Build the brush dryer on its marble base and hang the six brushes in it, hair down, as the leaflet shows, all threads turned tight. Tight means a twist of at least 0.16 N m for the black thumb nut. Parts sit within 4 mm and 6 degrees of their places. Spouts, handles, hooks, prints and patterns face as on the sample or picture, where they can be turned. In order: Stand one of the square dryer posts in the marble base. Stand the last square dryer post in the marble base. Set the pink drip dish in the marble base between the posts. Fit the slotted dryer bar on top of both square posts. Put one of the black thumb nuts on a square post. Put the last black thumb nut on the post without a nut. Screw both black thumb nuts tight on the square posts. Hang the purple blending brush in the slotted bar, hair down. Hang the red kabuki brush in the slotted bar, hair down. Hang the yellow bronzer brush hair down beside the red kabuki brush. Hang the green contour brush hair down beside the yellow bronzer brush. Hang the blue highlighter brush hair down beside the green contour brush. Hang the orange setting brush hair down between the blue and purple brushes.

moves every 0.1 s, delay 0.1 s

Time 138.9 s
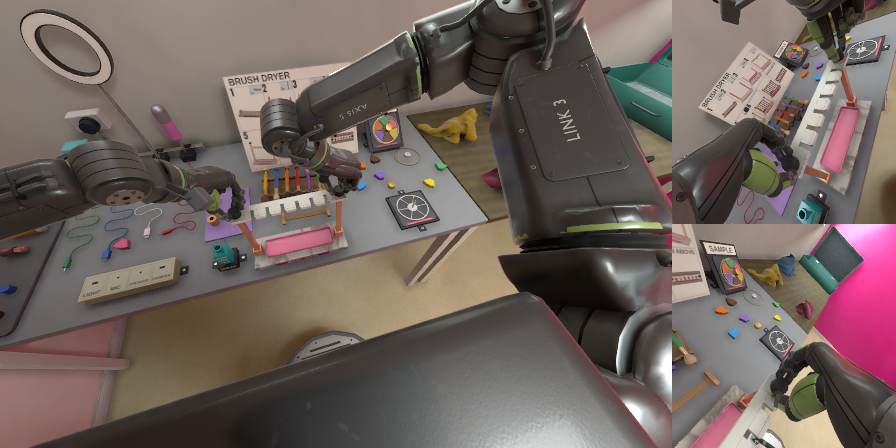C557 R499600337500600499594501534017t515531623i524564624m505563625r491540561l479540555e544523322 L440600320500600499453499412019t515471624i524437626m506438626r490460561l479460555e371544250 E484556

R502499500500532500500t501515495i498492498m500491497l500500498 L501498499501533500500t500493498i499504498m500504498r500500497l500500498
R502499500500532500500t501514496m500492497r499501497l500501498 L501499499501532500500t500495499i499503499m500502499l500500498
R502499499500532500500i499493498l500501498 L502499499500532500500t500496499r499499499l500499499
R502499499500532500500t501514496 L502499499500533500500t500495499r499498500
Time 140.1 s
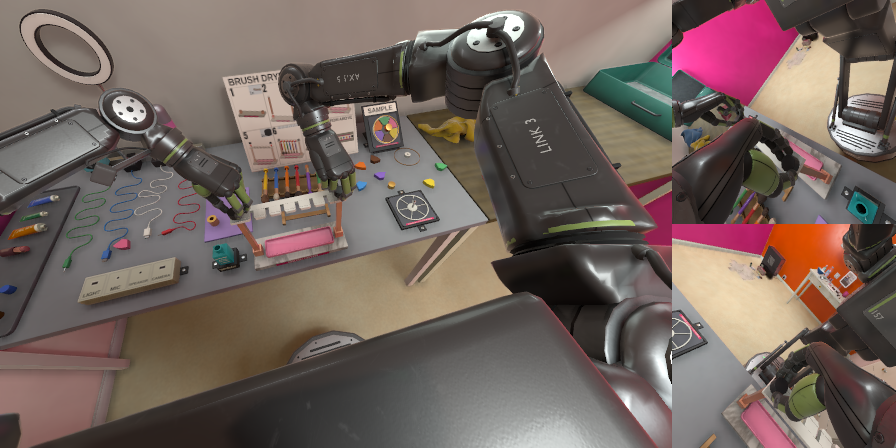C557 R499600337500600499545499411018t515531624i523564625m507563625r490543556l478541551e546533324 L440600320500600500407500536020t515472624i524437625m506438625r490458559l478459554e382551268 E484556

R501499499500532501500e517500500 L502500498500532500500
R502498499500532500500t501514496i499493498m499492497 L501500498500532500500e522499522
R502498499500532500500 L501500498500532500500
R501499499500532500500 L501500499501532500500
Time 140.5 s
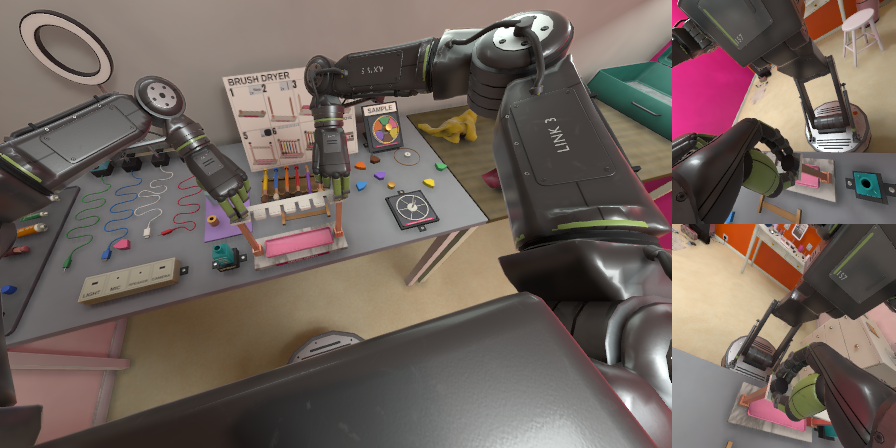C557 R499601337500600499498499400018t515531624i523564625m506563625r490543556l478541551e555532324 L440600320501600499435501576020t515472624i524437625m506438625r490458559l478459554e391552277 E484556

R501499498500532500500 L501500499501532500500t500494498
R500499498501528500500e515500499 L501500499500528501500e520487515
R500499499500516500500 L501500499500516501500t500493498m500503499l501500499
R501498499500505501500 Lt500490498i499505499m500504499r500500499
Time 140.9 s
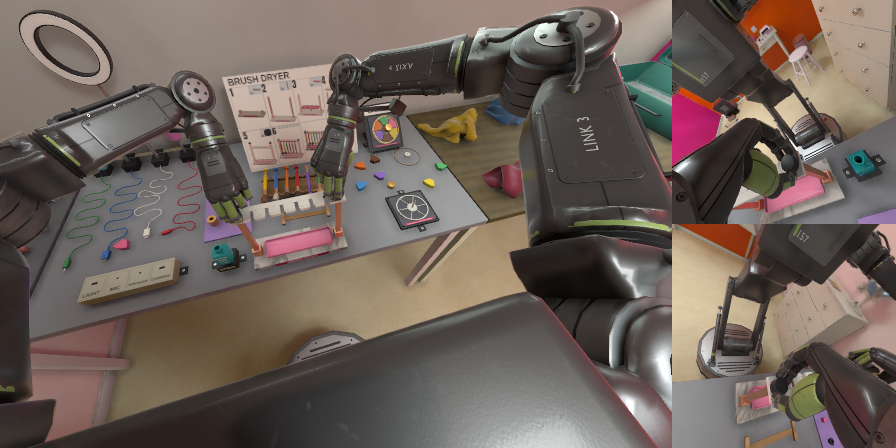C557 R499600337501600499462499407018t515531624i523564625m506563625r490543556l478541551e562531322 L440600320500600500466500594020t515472624i524437625m506438625r490458559l478459554e397549282 E484556

Lt501486497i499507498m500506498r500499498l500499498
R499499499 Lr500499498
Lt501488497r500499498
Lt500491498i499505499m500504499l500500499
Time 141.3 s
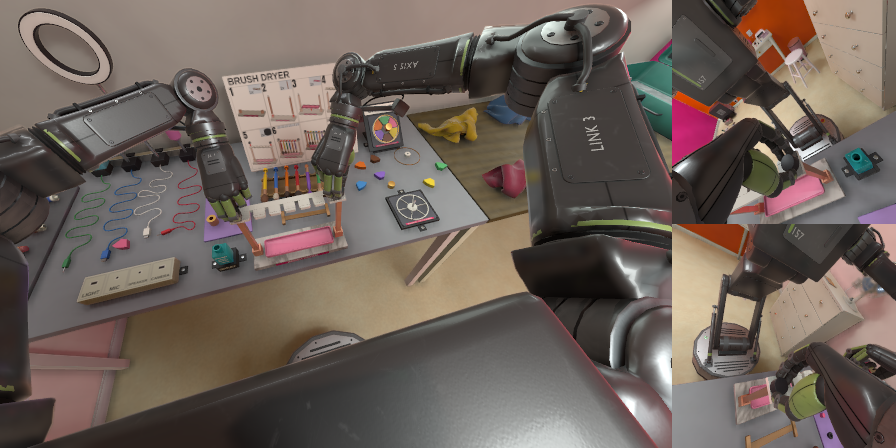C557 R499600337500600499461499408018t515531624i523564625m506563625r490543556l478541551e564531322 L440599320500600500468500595019t516471624i524437626m507438625r490457557l478458551e398547282 E484556

Rt501510498i499495499m500495498 Lt500494499i499503499m500503499
R500498498500499500500t500503499i500498499m500498499 Lt500498500i500501500m500501500
Rt500499500i500501500m500501500 L500499498500499500500t500501500i500499500m500499500r500500501l500500501
R500498499500498500500t500497500i500503500m500503500 L500499499500498500500t500502500i500497500m500497500
R500497499500495500500t500496500i500505500m500505500 L500498499500495500500t500504500i500495500m500495500
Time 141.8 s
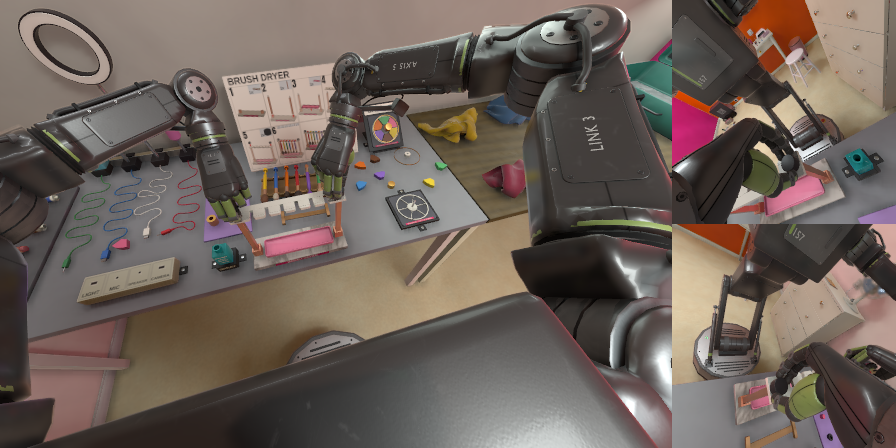C557 R499600337500600499462499407022t515528624i523566625m506565625r490543556l478541551e564531322 L440599320500600500466500594022t515473625i524436626m507436625r490457557l478459552e398547282 E484556

R500498499500479500500t500494500i500507501m500508500r500500503l500500503 L500498499500479500500t500507500i500492500m500491500r500502503l501501503
R500498498501461500500i500503501m500506500r500499503l500499503 L499498499500461500500t500504500i500494500m500493500r500501503e477500482
R498498498500453500500i500501500m500503500r500498507l501498506 L497498499500453500500t500501500m500496500l501502505
R498498498500451499500r500499504 L497497499500451500500r500502504
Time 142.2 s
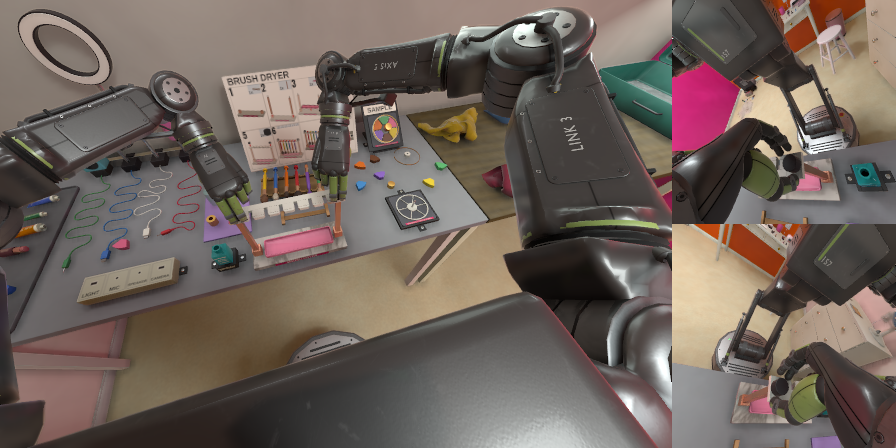C557 R499599337499600499509499400034t515523624i523571625m506572625r490541560l478540555e553532324 L440599320499600500426500568035t515478625i524429626m507428625r490458560l478460555e389548275 E484556

R500499498500451499500r500500504l500500503 L499498498500451500500r500502504l501501504e470498468
R501499499500451500500i500501500r500500502l500500502 L500498499501451500500l500500502
R501499499500451500500r500500502 L501498499501451500500r500500502l500500502
R501499499501452500500r500500502 L501498499500452500500r500500502e479491467
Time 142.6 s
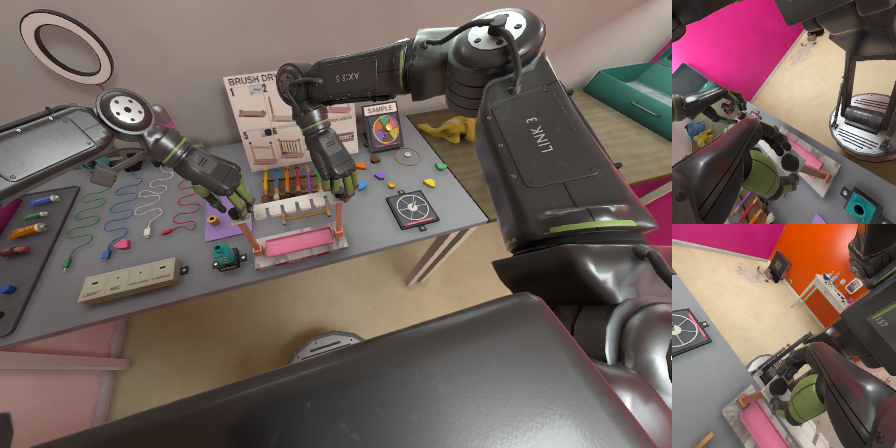C557 R499600337500600499567499426034t515522624i523571625m506572625r490541564l478540558e545532324 L440600320499600500401499510034t515478625i524428626m507428625r490460564l478461559e380547264 E484556

R501499499501454500500l500500501 L501498499500454500500
R501499499500457500500r500499501e495489496 L501499500501456500500e490480478
R501499499500461500500r500499501 L502499500501460500500
R501499499500464500500 L502498499500464499500
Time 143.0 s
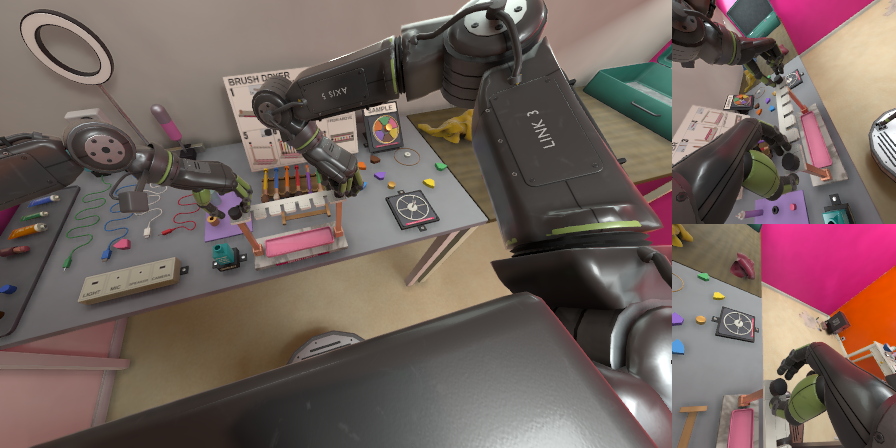C557 R499599337500600500600500491034t515522624i523571625m506572625r490540566l478539559e541526322 L440600320499600500420499440034t515478625i524428626m507428625r490460566l478461560e372539251 E484556

R501500500500466500500e502484495 L502499499500466499500
R501500500500466500500e503481493 L502500499500466500500e500496501
R501499499500465500500 L502500499500464500500e501511506
R501500499500464500500 L501500500500462500500e502524512
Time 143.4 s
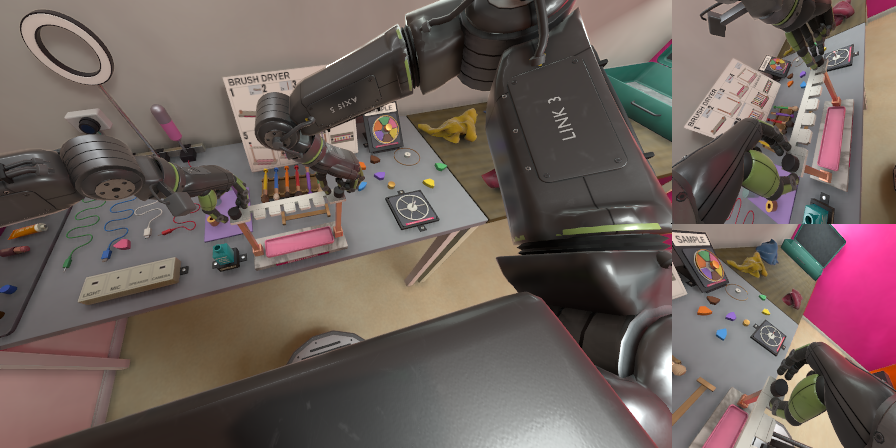C557 R499600337500600499591500542034t515522624i523571625m506572625r490540566l478539559e544520320 L440600320500600499459499409034t515478625i524428626m507428625r490460566l478461560e372538250 E484556

R501500499500459500500e522495499 L501499500500457500500
R501500499500459500500 L502499500500457500500e513508527
R502499499500474500500 L503499501501473500500
hold
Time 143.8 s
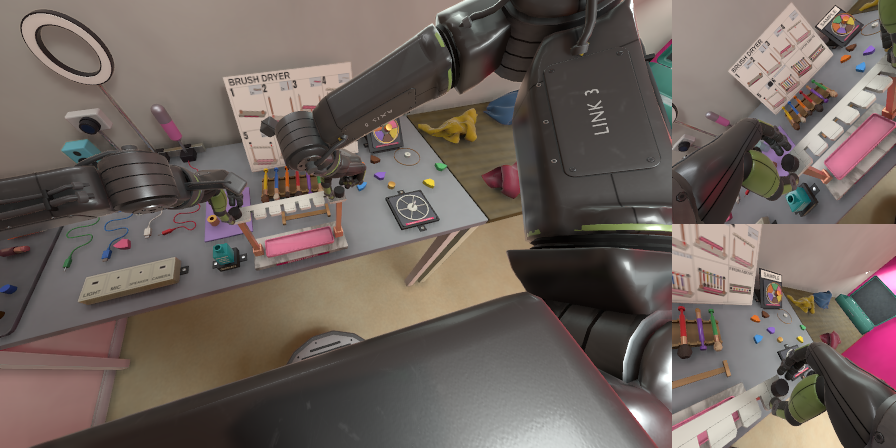C557 R499600337500600499559500581034t515522624i523571625m506572625r490540566l478539559e551518320 L440600320500600500510500400034t515478625i524428626m507428625r490460566l478461560e375543257 E484556

hold
hold
hold
Rm500499500 Lt500498500i500502500m500501500
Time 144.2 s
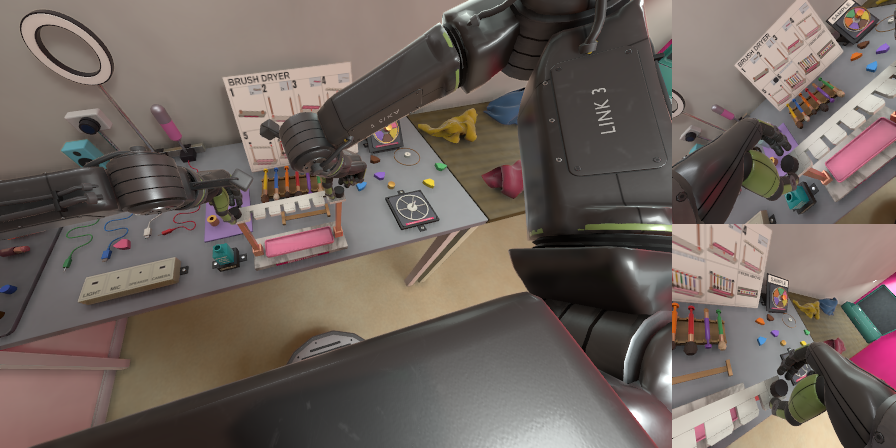C557 R499600337500600500557500582034t515522624i523571625m506572625r490540566l478539559e552518319 L440600320500600500513500401034t515478625i524428626m507428625r490460566l478461560e376543259 E484556

Rt500504500i500496500m500495500 Lt500494500i500506500m500505500
R501500499500501501500 L501498499499501500500
R501500499500502500500m500495500 L500498499500502500500t500495500i500506500m500505500
R501499499500502500500t500503501i500496501m500495500 L500499499500502500500t500499500i499502500m500501500
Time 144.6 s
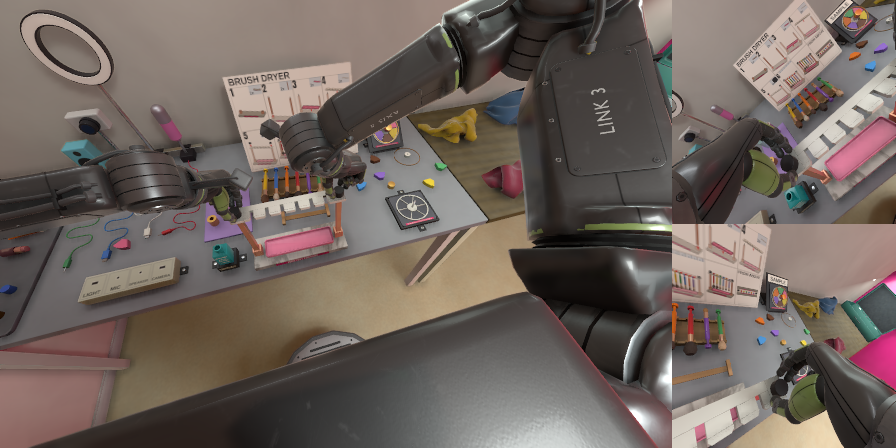C557 R499600337500600499557501582027t515526624i523568625m506568625r490540566l478539559e552518319 L440600320500600500512500401025t515473625i524434626m507433625r490460566l478461560e376543259 E484556

R500499499500502500500 L501500499500502500500t500491497i499506498m499504498r500499499l501500499
R501499499500504500500t500504500i500496500 L501499499500504500500t501482494i498509497m499508497r500500497l501500497
R501499499500514500500t501512497i499494498m500494498r500500499l501500499 L500498499500514501500t501488496i499506498m500505498
R501499500500526500500t502520494i499491497m500490496r500500497l501500497 L500498499500525500500t501486496i499508498m500506498r500500497l501500497
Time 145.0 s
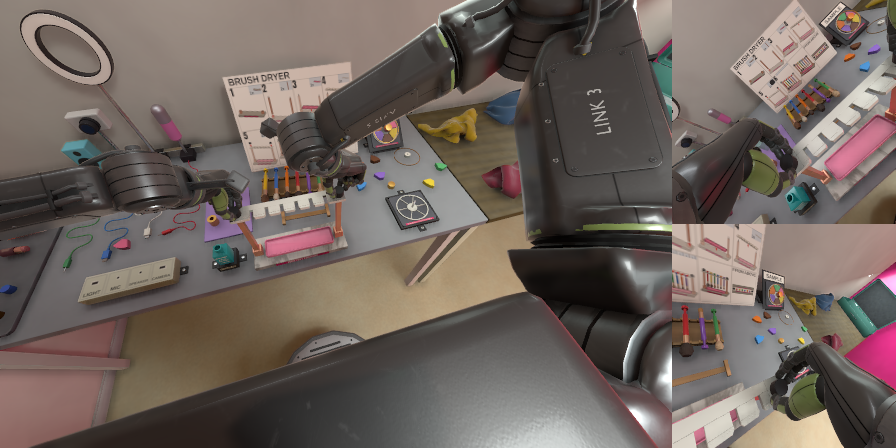C557 R499600337500600499566501575020t515529625i523563625m506564626r490540566l479539559e550519320 L440600320500600499501499400019t515469624i523436625m506435624r490460563l479461557e374543256 E484556

R500499499500531500500t501512496i499495498m500493497 L500497500501531500500t501485495i499509497m500507497r500500497l501500497
R500498499500532500500i499494498m500492497r500500497l501500497 L500497499501533500500t501482494i499510497m500508497r500500497e493499485
R501498499500532500500t500509498i499495499m500494498r500500497 L500498499500533500500t501480494i498511497m500509497r500500497l500500498
R502499499500532500500i500496499m500494498r500500497l500500498 L501498500500532500500t502478492i498512496r500499497l500500498
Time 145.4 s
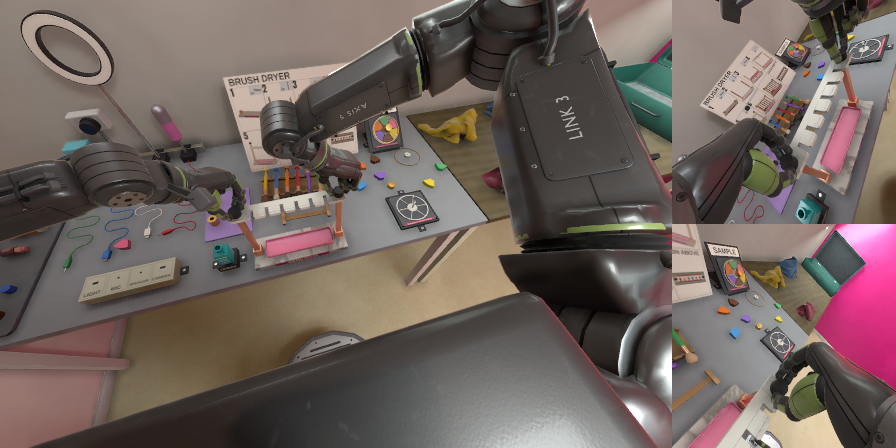C557 R499601337500600499593500536019t515529624i523563625m506563625r490540562l479540556e544522321 L440600320500600499455499411018t516469624i524436625m506436624r490460560l479461554e371544250 E484556

R502499499500532500500r500500497l500500498 L502499499500532500500t501479493l500500498
R501499500500532500500t501509498i500497499m500495498r500500497l500500498 L502499499501533500500t501482494i499510497m499508497l500499498
R501499500500532500500t501507498i499498499l500501498 L501499499501533500500t501487496i499508498m499506498r499499498
R502499499500532500500t500505499i499498500m500496499r499501499 L501499499500533500500
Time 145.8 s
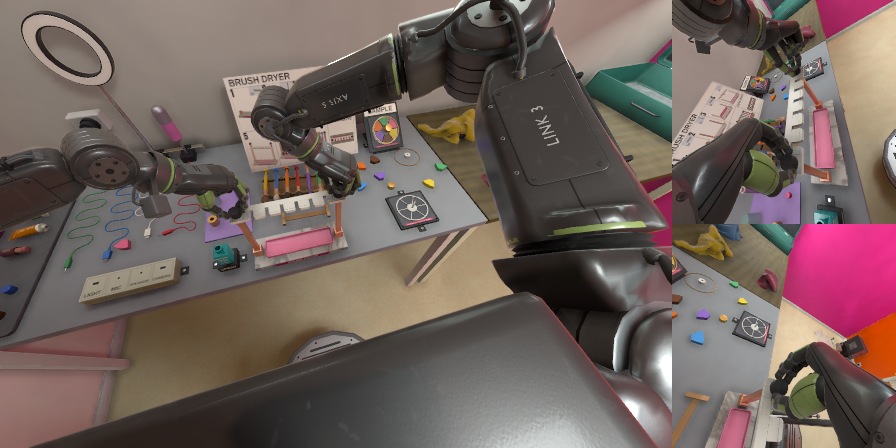C557 R499601337500600499599500489019t515529624i524563625m506563625r491540559l479540553e540527322 L440600320500600500419500441018t515469624i524436625m506436625r490459557l479460552e371547250 E484556

R502499499501532500500i500499500r499502500 L502499499500533500500t500489497i499506498m500504498r500499499l500499499
R502499499501532500500i500498500l500500501 L502499499500533500500t500493498i499505498m501503499r500498499
R502499499500532500500t500505499r500501501 L502499498500532500500m501502499l500499499e511506521
R502499499500532501500t500504499i500499500m500497499 L502500498500532500500i499505499
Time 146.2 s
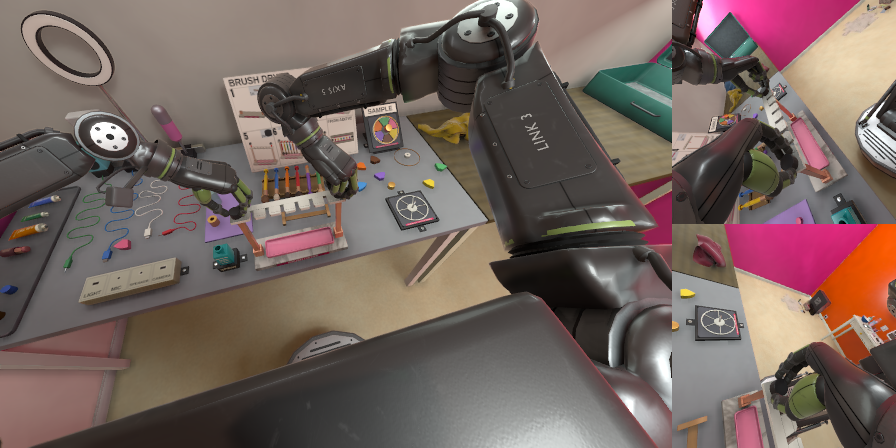C557 R499601337500600499583499444020t515528625i524563626m506563626r490541559l478541553e541530323 L440600320500600499401500486019t515470624i524436625m506436625r490458556l478459551e375550257 E484556

R502499499500532501500t500503499r500500502l501500502 L502499499501533500500t500491498m500503499
R501499499500532500500e508504501 L502499499501533500500t500489497i499506498m500504498
R501499499500532500500t501502500r500500502l500499502 L502500499500532501500t500488497i499507498m499505498e519500525
R501499499500532500500i499500500m500498499r500499502l500499502 L501500499500532501500
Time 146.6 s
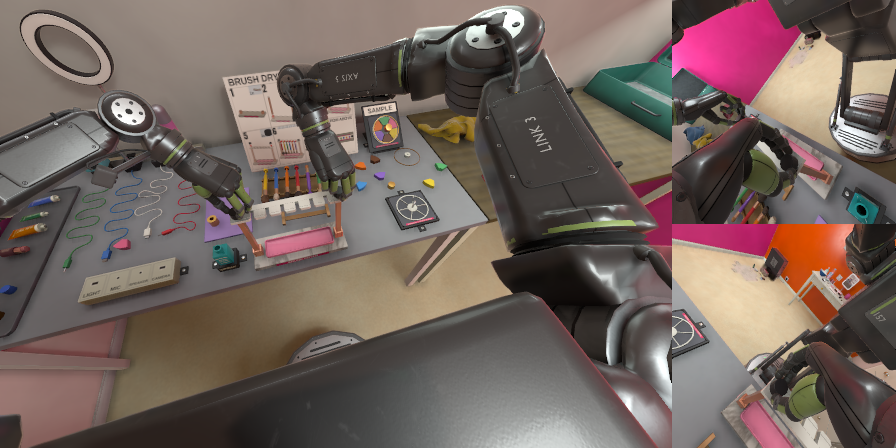C557 R499600336500600499552499415020t515528624i524563626m506563626r490541561l479540555e544531324 L440600320501600500404501528019t515470624i524436625m506436624r490457556l478459551e380552265 E484556

R502499499500532501500 L501499499500532500500t500486496i499507498m500505498
R501499499500532501500r500500502 L502500499500532500500t501484495i499508498m500506498
R501499499500532500500l501500501 L502500499500532500500m500507498e522498520
R501499499500532500500t500502499r500500501 L501500498500532500500t501483495i499510498
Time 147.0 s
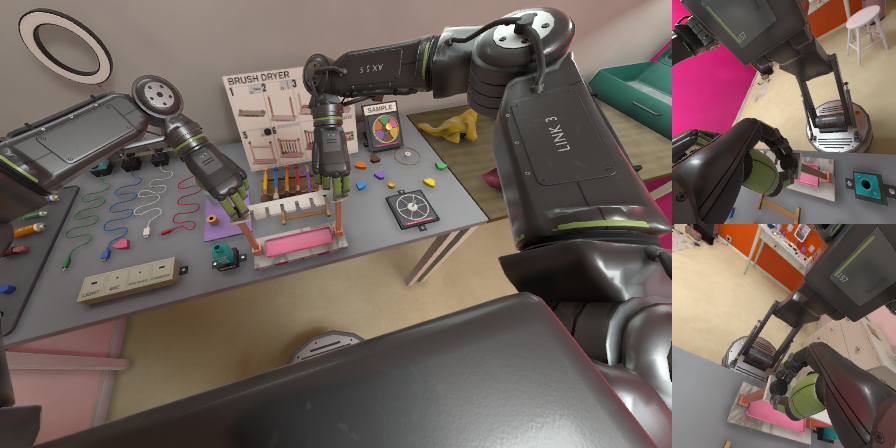C557 R499600337500600499500499400021t516528625i523564626m506563626r490541563l479539557e554532324 L440600320501600500432501574018t515469624i524436625m506436624r490457556l478459551e390551276 E484556

R501499499500531500500 L501500498501532500500t501484495
R501500499500529500500l500500501 L501500498501530501500t501485495i499509497
R501499499500519500500t500504499i500499499e513500498 L501500499500519501500t501487496i498507497m500506498e514487510
Rt501508499i500497499m500495499r500500499l500500499 L500500499500507500500t500489497i498506498m500505498
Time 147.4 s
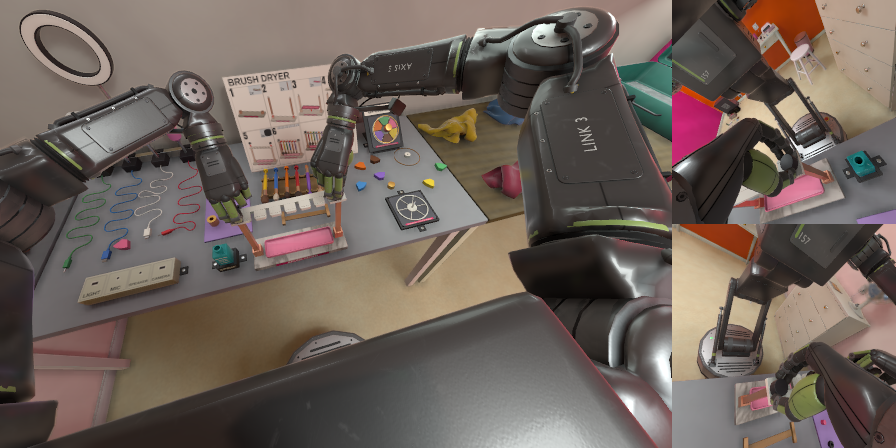C557 R499600337500600499461499408021t515528624i523564626m506564626r490541564l479539558e563531322 L440600320500600500467500594018t515470624i524437625m506436625r490457556l478459551e397549282 E484556

Rt501510498i500496499m500494498r500500497l501500498 L499500499t500490498m500503499
R499499499t501512497i500495499m499492497 Lt500493498i500505499m500502499
Rt501509498i500496499m499494497r500500497l501501498 Lt500491498i500505499
Rt501506498i499497499m500495498r500500497l500500498 Lt500490498m500503499
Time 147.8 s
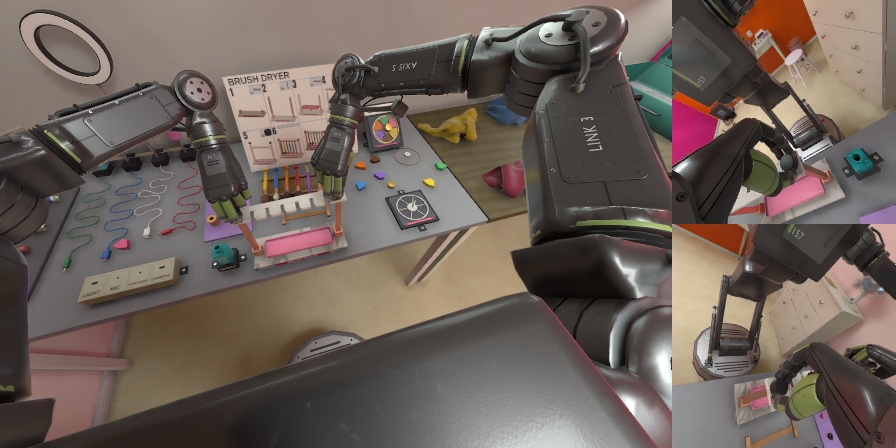C557 R499600337500600499461499408019t515529624i524563625m506563626r490541561l479540556e564531322 L440600320500600500468500595019t515470624i524437625m506436625r490457556l478459551e398548282 E484556

Rt501504499i499499500m500497499l500500498
Rt500502500m500499500r499500500l500499500 Lt500496499i499502499m500502499
R500498499501499500500t499500500i501500500m500501500r500500502l500500502 L500500499500499500500t500501500i500499500m500499500
R500498499501498500500t500498500i501502500m500503500 L500499499500498500500t500503500i500497500m500497500
